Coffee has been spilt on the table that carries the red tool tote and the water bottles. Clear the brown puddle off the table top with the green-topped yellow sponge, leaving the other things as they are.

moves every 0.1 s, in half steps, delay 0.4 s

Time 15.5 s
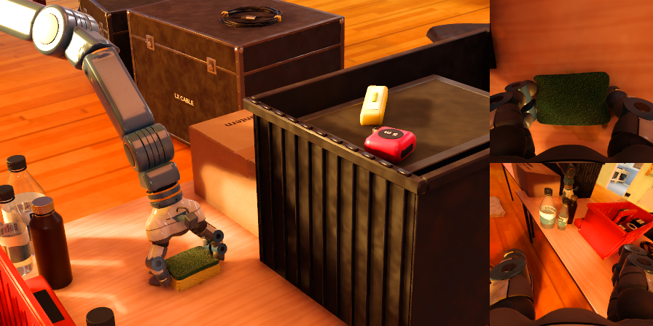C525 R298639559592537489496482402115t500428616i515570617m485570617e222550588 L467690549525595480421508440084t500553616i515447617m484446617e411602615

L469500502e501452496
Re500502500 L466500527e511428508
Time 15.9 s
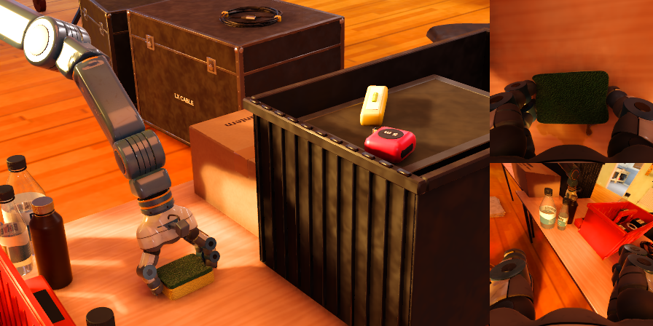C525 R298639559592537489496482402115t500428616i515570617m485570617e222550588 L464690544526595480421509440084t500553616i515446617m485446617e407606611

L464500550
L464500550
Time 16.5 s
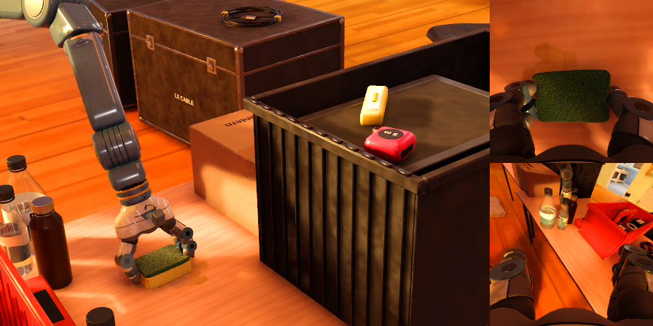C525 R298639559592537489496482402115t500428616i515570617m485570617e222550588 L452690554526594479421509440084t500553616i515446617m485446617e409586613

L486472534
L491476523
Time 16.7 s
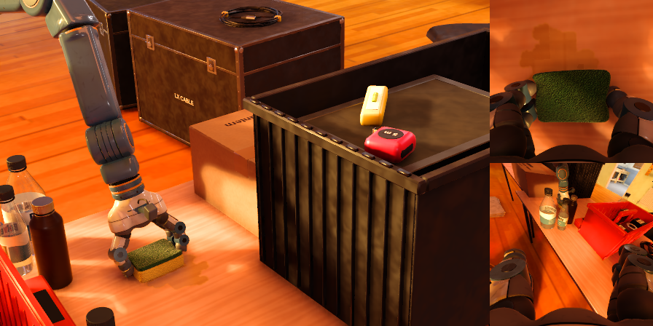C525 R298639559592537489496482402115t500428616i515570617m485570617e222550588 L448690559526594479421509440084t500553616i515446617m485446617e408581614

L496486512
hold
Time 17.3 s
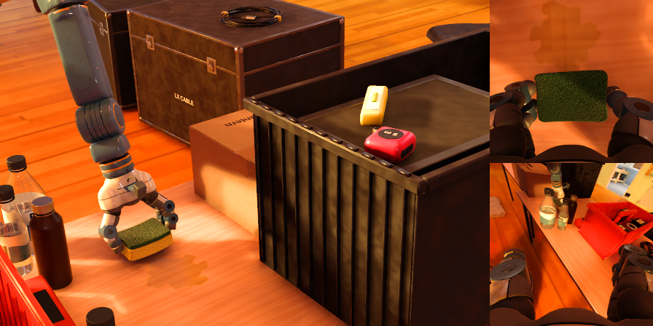C525 R298639559592537489496482402115t500428616i515570617m485570617e222550588 L443684569526594480421509440084t500553616i515446617m485446617e405568615

L486498544500520500500
L483496559498526499500
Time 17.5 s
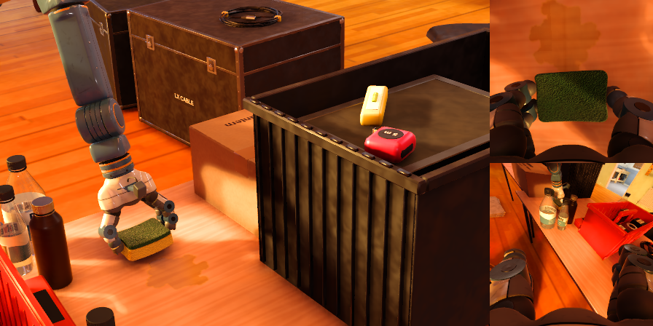C525 R298639559592537489496482402115t500428616i515570617m485570617e222550588 L443684569526594480421509440084t500553616i515446617m485446617e405568615

L480498569500530500500
L477498574500532500500e502474521
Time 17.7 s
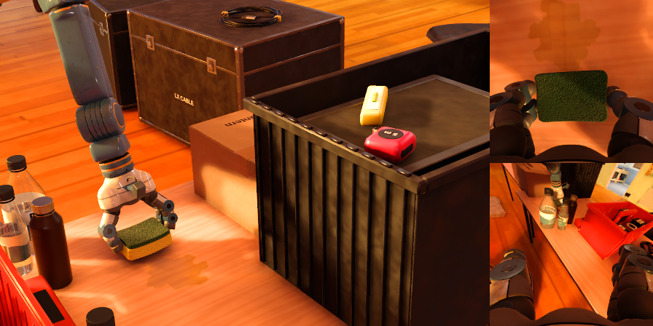C525 R298639559592537489496482402115t500428616i515570617m485570617e222550588 L443684570525595480419509442084t500553616i515446617m485446617e405568616

L477498577500532500500e502476521
L477498574500532500500e503482520
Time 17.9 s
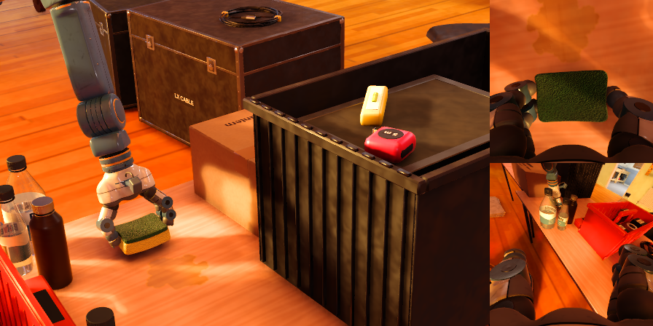C525 R298639559592537489496482402115t500428616i515570617m485570617e222550588 L442684574524595478416509446084t500553616i515446617m485446617e405566617

L479500564502532501500e508488523
L484502550502528501500e509494519
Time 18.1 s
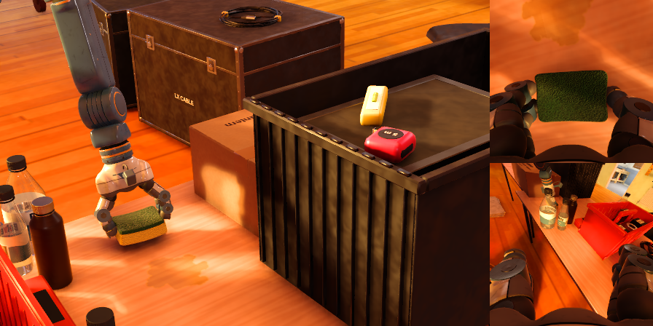C525 R298639559592537489496482402115t500428616i515570617m485570617e222550588 L440684581521595475411509456084t500553616i515446617m485446617e405563619

L489510539500516500500e507504505
L492520529500508500500e503514492
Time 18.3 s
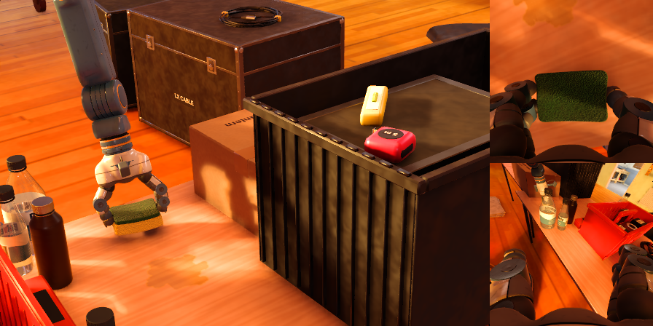C525 R298639559592537489496482402115t500428616i515570617m485570617e222550588 L437683592518594472405509470084t500553616i515446617m485446617e405560621

L493526517
L496526509
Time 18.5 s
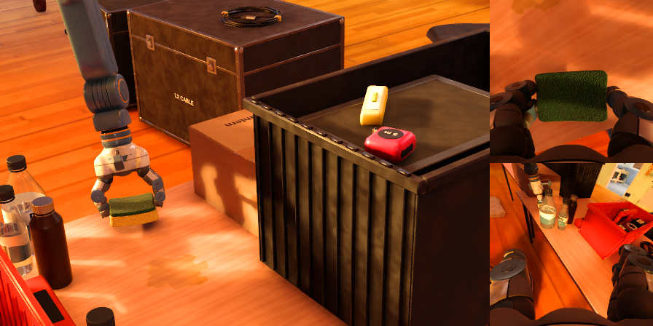C525 R298639559592537489496482402115t500428616i515570617m485570617e222550588 L435684598514595471402509482084t500553616i515446617m485446617e406558623

L499514504
L500504503
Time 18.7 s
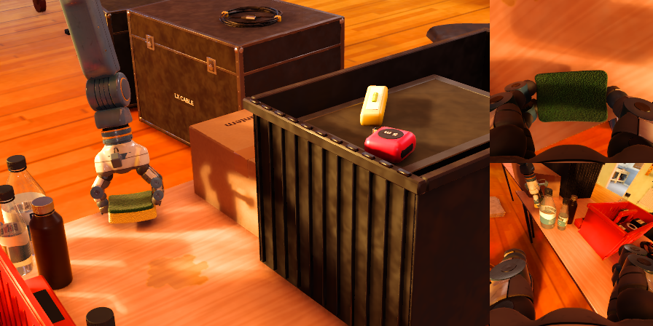C525 R298639559592537489496482402115t500428616i515570617m485570617e222550588 L434685602513595470401509487084t500553616i515446617m485446617e406559624

hold
hold
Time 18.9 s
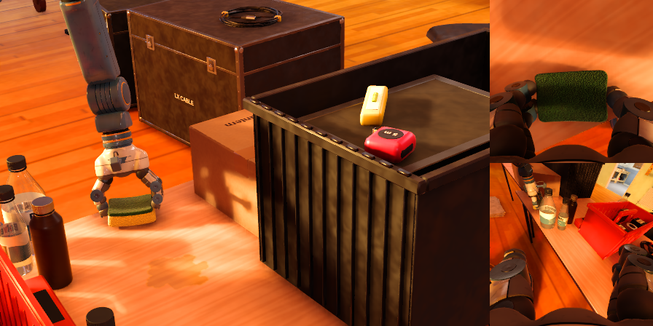C525 R298639559592537489496482402115t500428616i515570617m485570617e222550588 L433688604512595470401509488084t500553616i515446617m485446617e407561622

L500498500t500499500
L500494500t500504502i500497501m500498501
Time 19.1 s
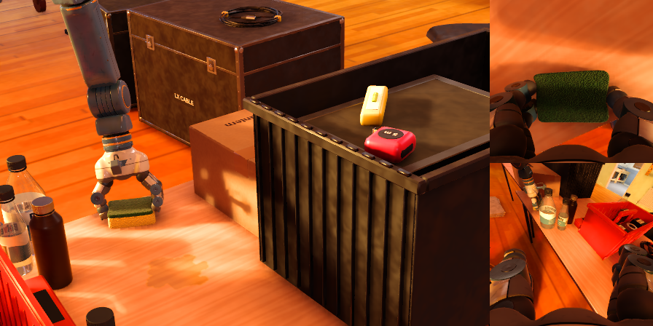C525 R298639559592537489496482402115t500428616i515570617m485570617e222550589 L433689604512595470401509488084t500553616i515446617m485446617e407563621

L500484500t500512502i500490501m500490501
L499474502t500514501i500487501m500488501
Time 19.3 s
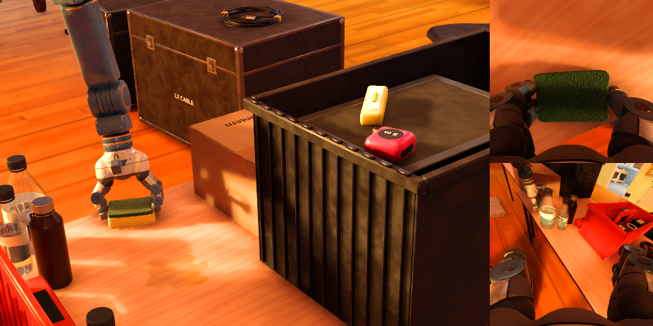C525 R298639559592537489496482402115t500428616i515570617m485570617e222550588 L433689604512595470401509488084t500553616i515446617m485446617e407563621

L497460505t500513499
L496448509t500508498i500492499m500492499
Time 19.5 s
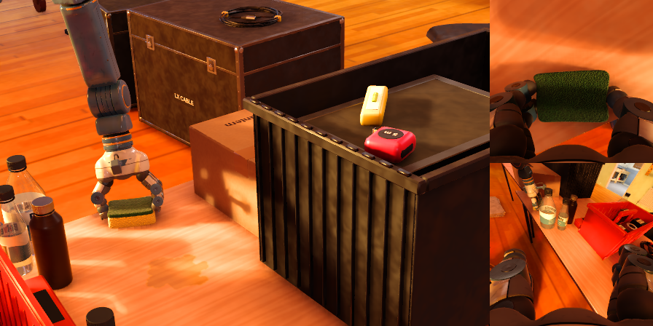C525 R298639559592537489496482402115t500428616i515570617m485570617e222550588 L433689604512595470401509488084t500553616i515446617m485446617e407563621

L494436515i500496499
L492428521t500502499
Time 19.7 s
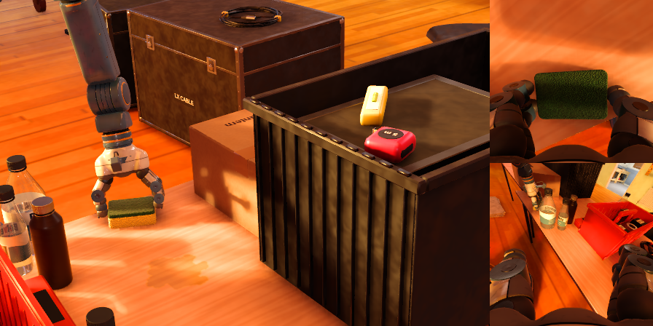C525 R298639559592537489496482402115t500428616i515570617m485570617e222550588 L433687604512595470401509488098t500560618i515440618m485440618e407561622

L490432520
L492442519e489452563
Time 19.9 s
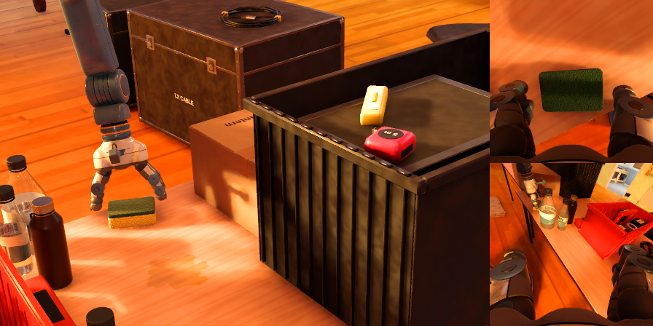C525 R298639559592537489496482402115t500428616i515570617m485570617e222550588 L433682605512595470401509488112t500568617i515433618m485434618e406557624

L495460514
L497474510
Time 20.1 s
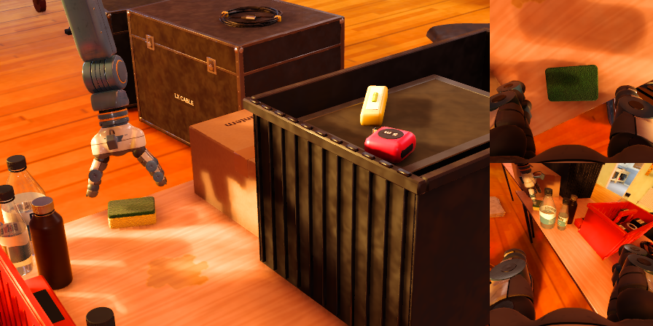C525 R298639559592537489496482402115t500428616i515570617m485570617e222550588 L432675606512595470401509488115t500570616i515431618m485430618e404551629

L498488503
hold
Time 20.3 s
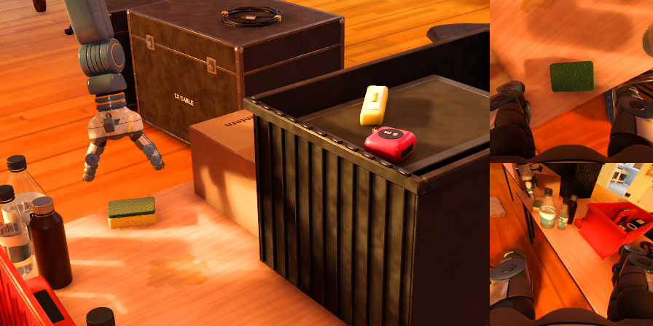C525 R298639559592537489496482402115t500428616i515570617m485570617e222550588 L431669608513595470401509488115t500571616i515430618m485430617e402544636

hold
hold
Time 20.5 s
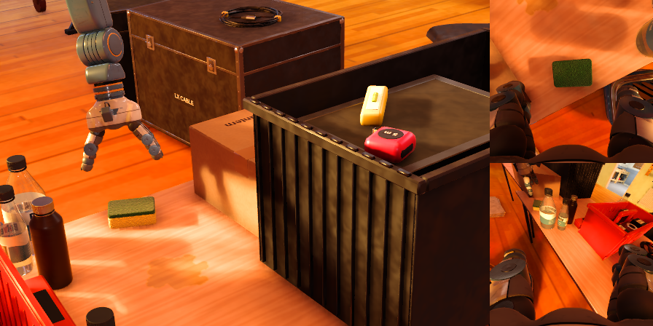C525 R298639559592537489496482402115t500428616i515570617m485570617e222550588 L431664610513595470401509488115t500571616i515430618m485430617e401540642

hold
hold
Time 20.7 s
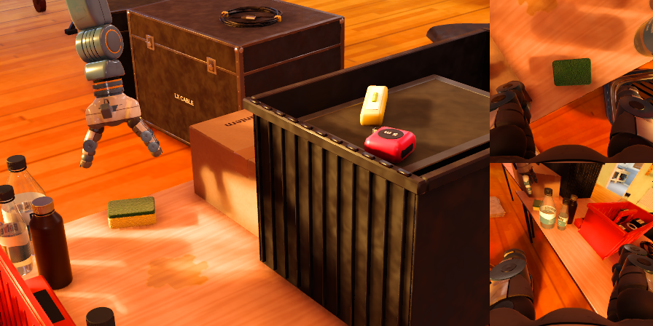C525 R298639559592537489496482402115t500428616i515570617m485570617e222550588 L431662610512595470401509488115t500571616i515430618m485430617e401539643

hold
hold
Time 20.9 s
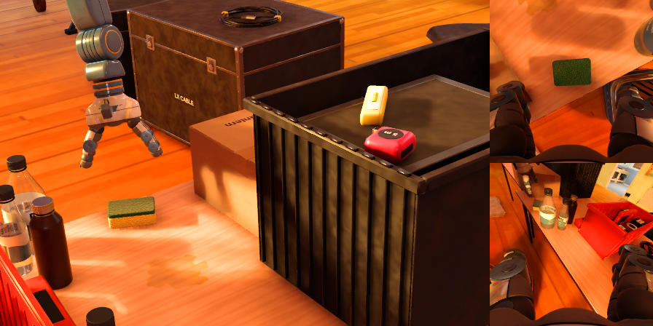C525 R298639559592537489496482402115t500428616i515570617m485570617e222550588 L431663610512595470401509488115t500571616i515430618m485430617e401539643

hold
hold
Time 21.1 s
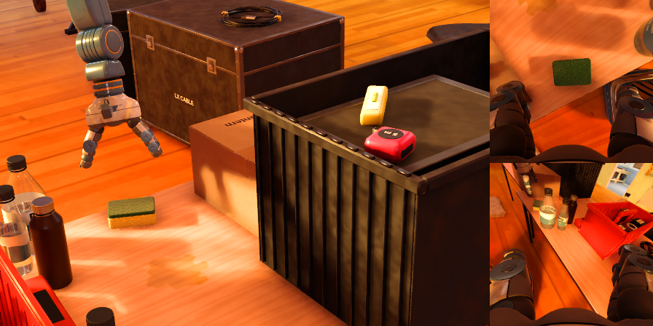C525 R298639559592537489496482402115t500428616i515570617m485570617e222550588 L431663610512595470401509488115t500571616i515430618m485430617e401539643

hold
L499498502
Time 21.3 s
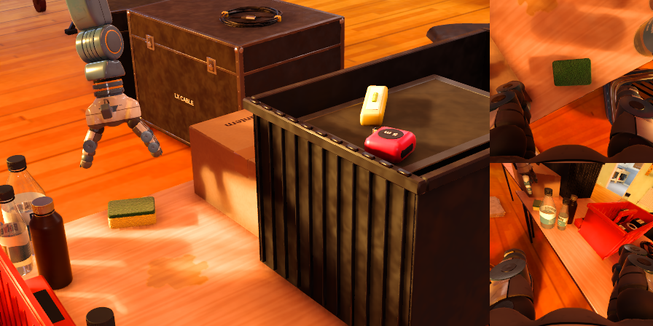C525 R298639559592537489496482402115t500428616i515570617m485570617e222550588 L431663610512595470401509488115t500571616i515430618m485430617e401539643

hold
hold
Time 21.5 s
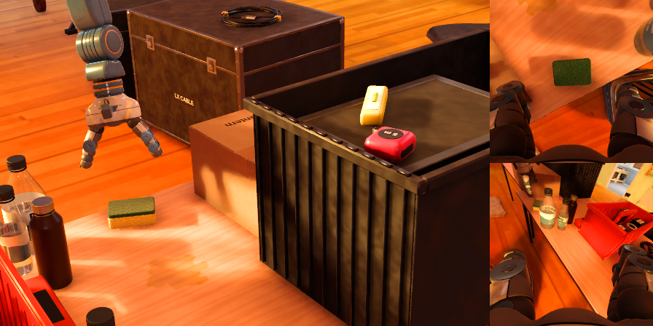C525 R298639559592537489496482402115t500428616i515570617m485570617e222550588 L431663610512595470401509488115t500571616i515430618m485430617e401539643

L500500500
hold
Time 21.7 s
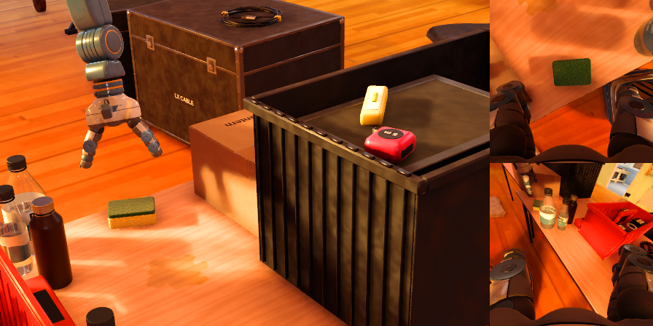C525 R298639559592537489496482402115t500428616i515570617m485570617e222550588 L431663610512595470401509488115t500571616i515430618m485430617e401539643

hold
hold
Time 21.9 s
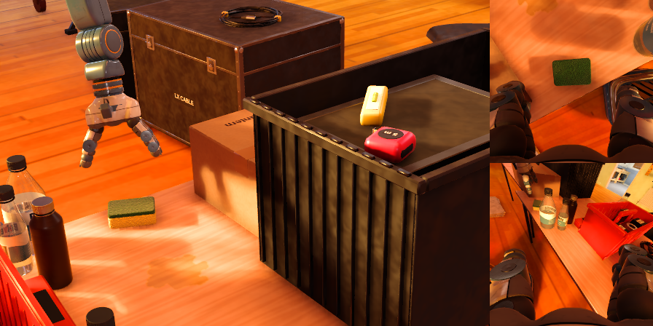C525 R298639559592537489496482402115t500428616i515570617m485570617e222550588 L431662610512595470401509488115t500571616i515430618m485430617e401539643

hold
